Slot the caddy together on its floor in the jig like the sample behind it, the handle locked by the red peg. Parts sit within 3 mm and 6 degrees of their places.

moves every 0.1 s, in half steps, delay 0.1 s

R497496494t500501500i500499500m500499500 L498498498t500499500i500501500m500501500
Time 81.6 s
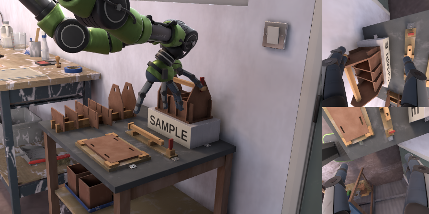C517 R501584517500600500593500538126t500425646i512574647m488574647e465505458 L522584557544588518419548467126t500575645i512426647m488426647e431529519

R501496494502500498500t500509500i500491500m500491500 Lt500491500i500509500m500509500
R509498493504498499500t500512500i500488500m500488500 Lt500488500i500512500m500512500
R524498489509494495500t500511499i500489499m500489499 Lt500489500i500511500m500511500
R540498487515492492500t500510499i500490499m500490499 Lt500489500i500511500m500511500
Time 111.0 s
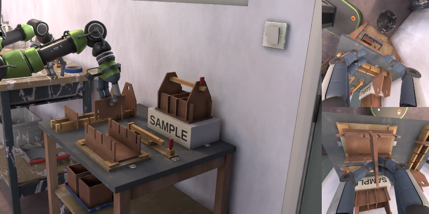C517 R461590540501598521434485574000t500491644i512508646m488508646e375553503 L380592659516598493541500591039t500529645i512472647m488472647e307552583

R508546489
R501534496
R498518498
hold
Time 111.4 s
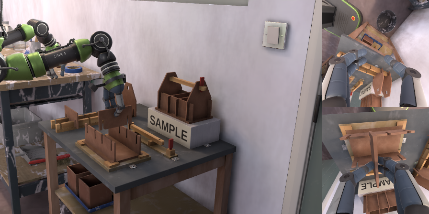C517 R463598538502598520438486577000t500491644i512508646m488508646e374553503 L380592659516599493541500591039t500529645i512472647m488472647e307552583

hold
hold
R498500500t500525485i500477487m500477487
R498502500502500502500
R498504500
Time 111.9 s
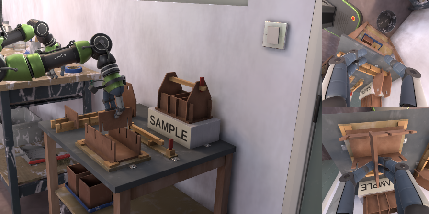C517 R463598538502598520438486577000t500491644i512508646m488507646e374553503 L380592659516599493541500591039t500529645i512472647m488472647e307552583

R500506500501500504500
R500508502501500504500
R500510500
R498510500
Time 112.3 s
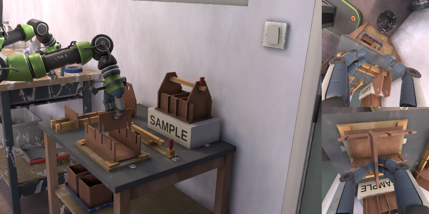C517 R463599538500598521438484577000t500491644i512508646m488507646e375553504 L380592659516599493541500591039t500529645i512472647m488472647e307552583

R498512498
R498512500
R498512500
R498512500
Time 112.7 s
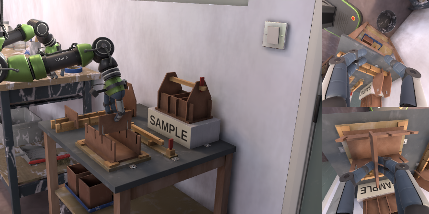C517 R463602538499598521438483577000t500491644i512508646m488507646e375553504 L380592659516599493541500591039t500529645i512472647m488472647e307552583

R498512498
R498514498
R498514498
R498516498
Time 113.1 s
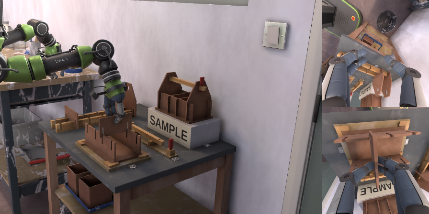C517 R464604538500598521438483577000t500491644i512508646m488507646e375553504 L380592659516598493541500591039t500529645i512472647m488472647e307552583

R498518498
R498518500
R498518500
R498518500
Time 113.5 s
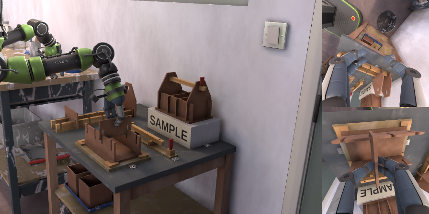C517 R464606538500598521438483577000t500491644i512508646m488507646e375553504 L380592659516598493541500591039t500529645i512472647m488472647e307552583

R498518498
R498516498
R498516498
R498516500
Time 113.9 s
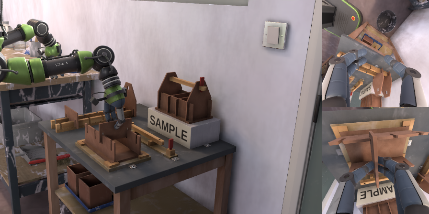C517 R464609538500598521438483577000t500491644i512508646m488507646e375553504 L380592659516598493541500591039t500529645i512472647m488472647e307552583

R498518500
R498518498
R498518498
R498516498
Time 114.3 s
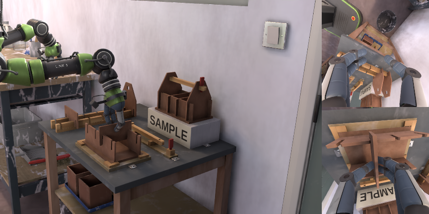C517 R463612538500598521438483577000t500491644i512508646m488507646e374553504 L380592659516598493541500591039t500529645i512472647m488472647e307552583

R498514500
R498514500
R500516500
R500518500
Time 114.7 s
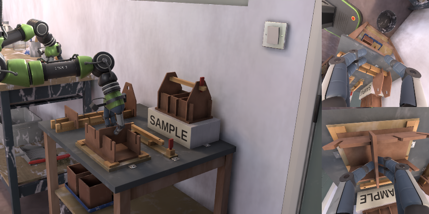C517 R463614538500598521438483577000t500491644i512508646m488507646e374553504 L380592659516598493541500591039t500529645i512472647m488472647e307552583

R500516500
R500518500
R500516500
R500518500
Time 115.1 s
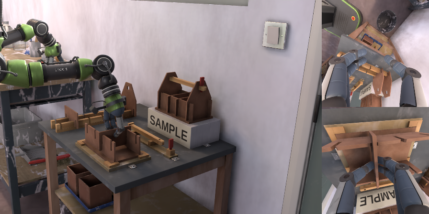C517 R463616538500598521438483577000t500491644i512508646m488507646e375553504 L380592659516598493541500591039t500529645i512472647m488472647e307552583

R502518500
R500516500
R500512500
Rt500524486i500476487
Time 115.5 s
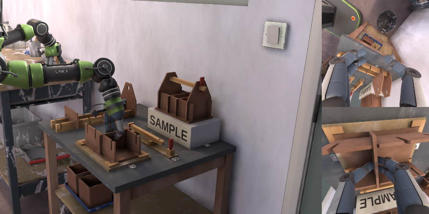C517 R463619538500598521438483577000t500491644i512508646m488507646e375553504 L380592659516598493541500591039t500529645i512472647m488472647e307552583

hold
hold
R500504500t500519490i500482491m500482491
R498502500t500507497i500493497m500494497
R498500500t500499500i500501500m500501500
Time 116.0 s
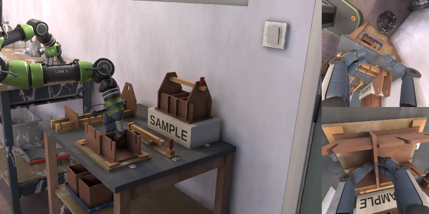C517 R463619538500598521438483577000t500490644i512508646m488508646e375553504 L380592659516598493541500591039t500529645i512472647m488472647e307552583

R498496500t500498500i500502500m500502500
R498478500t500497500i500503500m500503500
R496454503500498500500t500497500i500504500m500504500
R481426520500486498500t500488500i500512500m500511500
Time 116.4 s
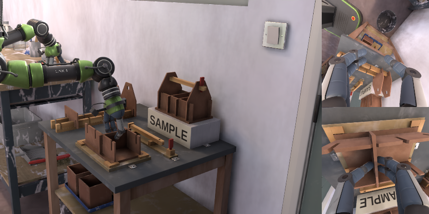C517 R463616538499598521438483577007t500487644i512511646m488511646e374553504 L380592659516599493541500591039t500529645i512472647m488472647e307552583

R464414542502470498500t500489501m500511500
R440432571502452500500t500491500
R423462591502438500500t500498500
R414486603502430500500
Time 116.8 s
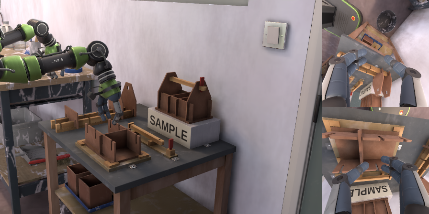C517 R455604549495598521421484559029t500476645i512522646m488521646e372552500 L380592659516599493541500591039t500529645i512472647m488472647e307552583

R411498607504426499500
R411500607504426499500
R409502607504426501500
R409500607504426501500
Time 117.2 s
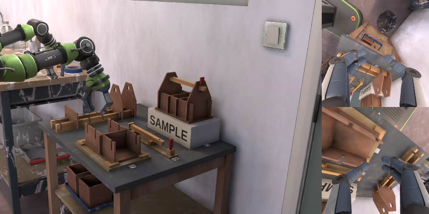C517 R439603567487598518403484519028t500477645i512522647m488522646e374552494 L380592659516599493541500591039t500529645i512472647m488472647e307552583

R411500609504426501500
R411500609504426501500t500500501
R410500611504426501500
R411502607504428501500
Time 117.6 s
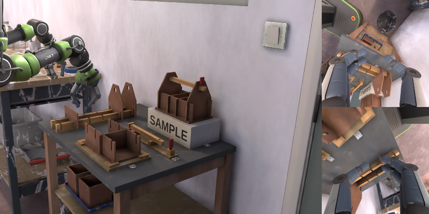C517 R423603586481597511404484475029t500476645i512522647m488522646e381553497 L380592659516599493541500591039t500529645i512472647m488472647e307552583

R416504602504432501500
R428518585504442501500
R445532567504454501500
R466538540502472500500
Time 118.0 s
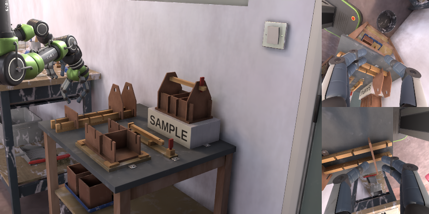C517 R410606602478597505420485442029t500476646i512522647m488522646e386554505 L380592659516599493541500591039t500529645i512472647m488472647e307552583

R483534520
R493522505502496500500
hold
hold
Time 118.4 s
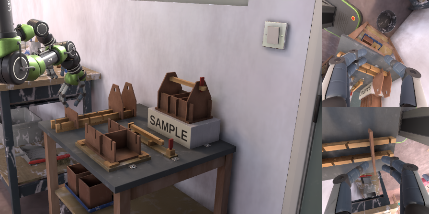C517 R408611604478597504423485438029t500476646i512522647m488522646e386554507 L380592659516598493541500591039t500529645i512472647m488472647e307552583

hold
hold
R500520498t500506500i500495500m500496500
R500540498
R500550498t500506500i500495500m500496500
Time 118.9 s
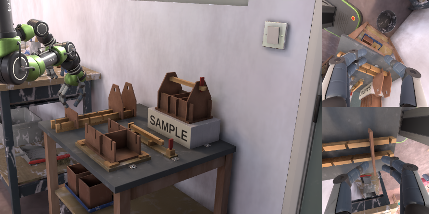C517 R408613604478597504423485438024t500479646i512520647m488520646e386554507 L380592659516598493541500591039t500529645i512472647m488472647e307552583

R500544498t500506500i500495500m500496500
R500528498t500506500i500495500m500496500
Rt500506500i500495500m500496500
Rt500506500i500495500m500496500
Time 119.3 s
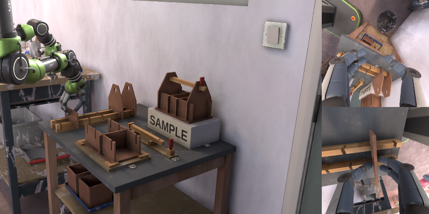C517 R408620604477597504423485438013t500486646i512515647m488516646e386554508 L380592659516598493541500591039t500529645i512472647m488472647e307552583

R498500498t500506500i500495500m500496501
Rt500506500i500495500m500496501
Rt500500499i500500499m500495500
Rt500502499i500498499m500498499
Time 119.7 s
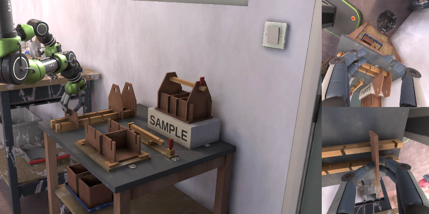C517 R408620604478597505423485438003t500491647i512511648m488512647e386554507 L380592659516598493541500591039t500529645i512472647m488472647e307552583

R498496498t500514494i500489496m500491496
R498476498t500524487i500481492m500484492
R498450498t500530480i500475487m500477488
R498412498t500529481
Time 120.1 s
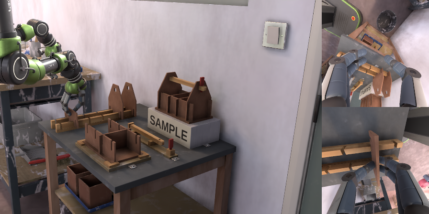C517 R408618604478597505423485438000t500493645i512510647m488511647e386554507 L380592659516598493541500591039t500529645i512472647m488472647e307552583

R501378496500502500500t500528482
R510360487500510500500m500477488
R522362473500522500500
R542400445500542500500
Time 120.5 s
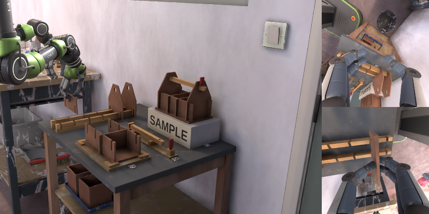C517 R409597603478597506421486440000t500494645i512510647m488511646e386554507 L380592659516598493541500591039t500529645i512472647m488472647e307552583

R561444423498558500500
R571478409498570502500
R575492403500574500500
R575498403500576500500
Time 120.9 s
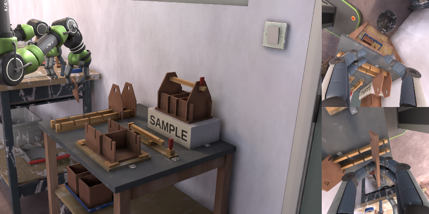C517 R420587591480597513406485471000t500494645i512510647m488511646e383553500 L380592659516598493541500591039t500529645i512472647m488472647e307552583

R577502403498576500500
R577502405498574500500
R577502405498574498500
R577500405498576498500
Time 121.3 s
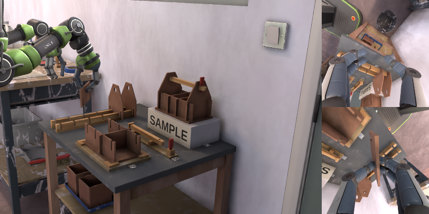C517 R433587574487597520402484515000t500494645i512510647m488511646e377552496 L380592659516598493541500591039t500529645i512472647m488472647e307552583

R575502405498576498500
R573502407498574500500
R568502412498568500500t500527483i500475487
R560512425498560498500
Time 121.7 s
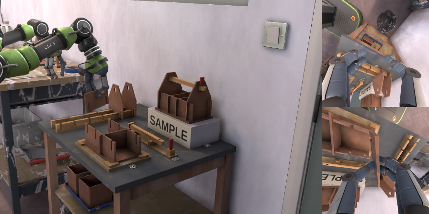C517 R447587559497597523418484556000t500494645i512510647m488511646e374552498 L380592659516598493541500591039t500529645i512472647m488472647e307552583

R551526438498550498500
R532542458498532498500
R517550476498518500500
R505546491
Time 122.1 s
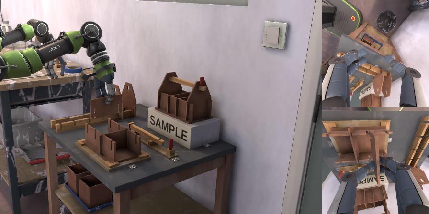C517 R455591549504597523436485575000t500494645i512510647m488511646e374552500 L380592659516598493541500591039t500529645i512472647m488472647e307552583

R501534496
R498518498
hold
hold
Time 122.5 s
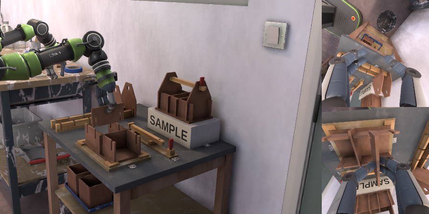C517 R456598548504597522438485577000t500494645i512510647m488511646e373552500 L380592659516599493541500591039t500529645i512472647m488472647e307552583

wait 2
R498502498502500500500
R501504496504500503500
R501508494505500505500
R501508496505500507500
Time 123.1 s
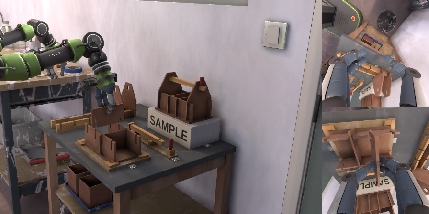C517 R456599548504597523438484577000t500494645i512510647m488511646e373552500 L380592659516598493541500591039t500529645i512472647m488472647e307552583

R499510496
R498510498
R498512498
R498512500t500526484i500474486m500476487
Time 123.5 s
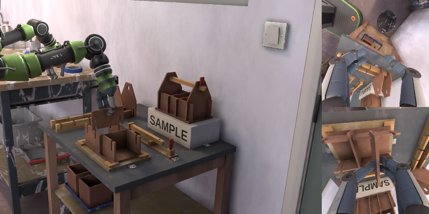C517 R456601547501597525439481577000t500494645i512510647m488511646e373552500 L380592659516599493541500591039t500529645i512472647m488472647e307552583

R498514500
R498514500
R498514498
R498514498
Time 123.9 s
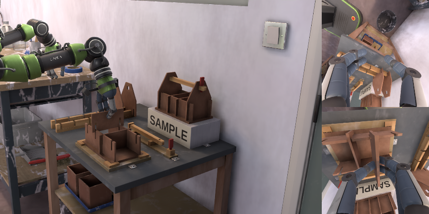C517 R456603548501597525439481577000t500494645i512510647m488510646e373552500 L380592659516598493541500591039t500529645i512472647m488472647e307552583

R498516498
R498516498
R498516500
R498514500
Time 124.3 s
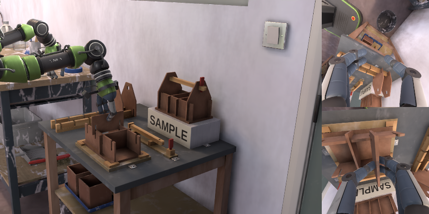C517 R456605547501597525439481577000t500494645i512510647m488510646e372552500 L380592659516598493541500591039t500529645i512472647m488472647e307552583

R498514500
R498516498
R498516498
R498516500
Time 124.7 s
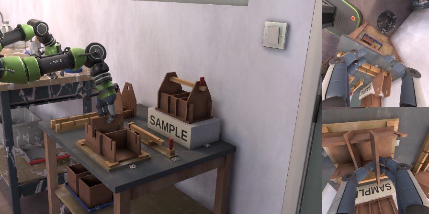C517 R456608547501597525439481577000t500494645i512510647m488510646e372552500 L380592659516598493541500591039t500529645i512472647m488472647e307552583

R498516500
R498516500
R498516498
R498514498
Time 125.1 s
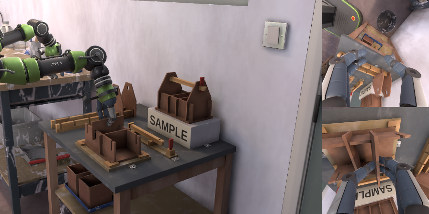C517 R456610548501597525439481577000t500494645i512510647m488510646e372552500 L380592659516598493541500591039t500529645i512472647m488472647e307552583

R498514498
R498514500
R498516500
R498516500
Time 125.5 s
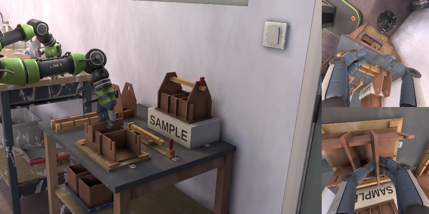C517 R456612547501597525439481577000t500494645i512510647m488510646e372552500 L380592659516598493541500591039t500529645i512472647m488472647e307552583

R500514500
R500514500
R498516498
R498516498
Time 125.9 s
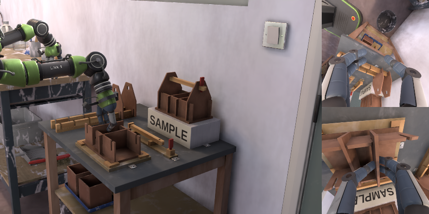C517 R456615548501597525439481577000t500494645i512510647m488510646e372552500 L380592659516598493541500591039t500529645i512472647m488472647e307552583

R498514498
R498514498
R498514498
R498516498
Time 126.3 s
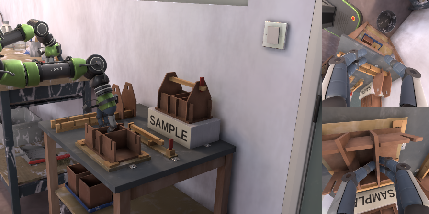C517 R456618548501597525439481577000t500494645i512510647m488510646e373552500 L380592659516598493541500591039t500529645i512472647m488472647e307552583

hold
hold
hold
hold
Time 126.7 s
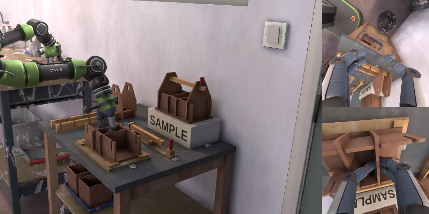C517 R456618548502597525439481577000t500493645i512510647m488511646e373552500 L380592659516598493541500591039t500529645i512472647m488472647e307552583

R498506500500500500500t500513494i500486494m500487495
R498502500t500499500i500499500m500499500
R498500500t500499500i500501500m500501500
R500496500t500498500i500503500m500503500
R500476498t500497500i500503500m500503500
R500448500t500490500i500507500m500508500
R498408500t500486500i500510500m500510500
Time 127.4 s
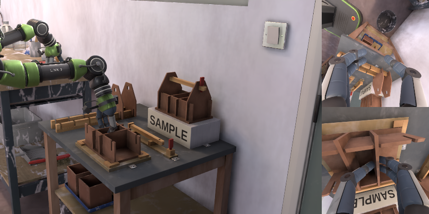C517 R456616547501597525439481577007t500489645i512514647m488514647e372552500 L380592659516599493541500591039t500529645i512472647m488472647e307552583

R498376502t500489500i500507500m500507500
R498358514500492500500
R497360536500482500500
R496398576498460500500
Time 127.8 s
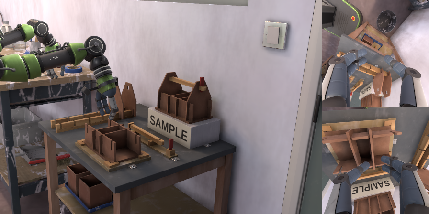C517 R456598548502597525438481576027t500477645i512521647m488522647e373552500 L380592659516598493541500591039t500529645i512472647m488472647e307552583

R495440614496442499500
R495474641496430499500
R494490651496426499500
R494496653498424500500
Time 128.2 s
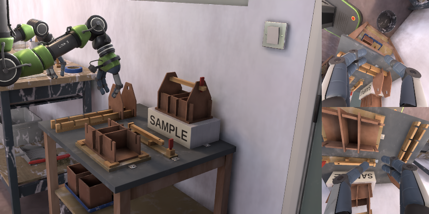C517 R455585569494597521415483550028t500477645i512522647m488522647e387554509 L380592659516599493541500591039t500529645i512472647m488472647e307552583

R492500652498424498500
R492500652498424498500
R492500650498424498500
R494498651498424498500
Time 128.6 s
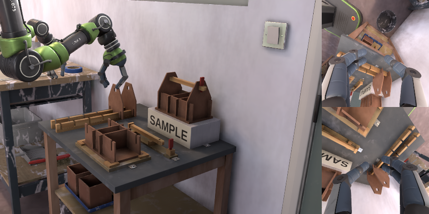C517 R454585595486598514401485507028t500477645i512522647m488522647e397552524 L380592659516599493541500591039t500529645i512472647m488472647e307552583

R494498651498426498500
R494500649498426500500
R493502642498430500500
R496512623498438498500
